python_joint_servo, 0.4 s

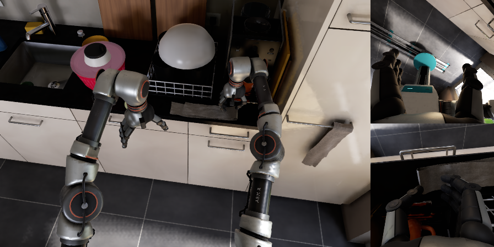R joints 116 37 -126 28 -64 99 104, 680 -509 965, 0 0 -100, 47 88 0, 36, tips 0 -28 145, 23 26 146, 0 26 146, -23 26 146. L joints 128 -18 -108 18 -51 115 -51, 550 -95 1138, 0 0 -100, 0 -100 0, 126, tips 0 76 145, 23 -74 147, 0 -74 147, -23 -74 147. Torso joints 491. Base. Camera 15 -62 1917, 55 -19 -81, -33 -94 -1
right.servo_j([2.029, 0.654, -2.197, 0.490, -1.114, 1.736, 1.822])
right.gripper.move(0.036)
right.move_thumb(0.000, -0.028, 0.145)
right.move_index(0.023, 0.026, 0.146)
right.move_middle(0.000, 0.026, 0.146)
right.move_ring(-0.023, 0.026, 0.146)
left.servo_j([2.228, -0.311, -1.879, 0.308, -0.882, 2.010, -0.893])
left.gripper.move(0.126)
left.move_thumb(0.000, 0.076, 0.145)
left.move_index(0.023, -0.074, 0.147)
left.move_middle(0.000, -0.074, 0.147)
left.move_ring(-0.023, -0.074, 0.147)
torso.move(0.491)
base.move(0.000, 0.000, 0.000)

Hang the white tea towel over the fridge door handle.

right.servo_j([1.990, 0.666, -2.188, 0.507, -1.115, 1.693, 1.819])
right.move_thumb(0.000, -0.027, 0.145)
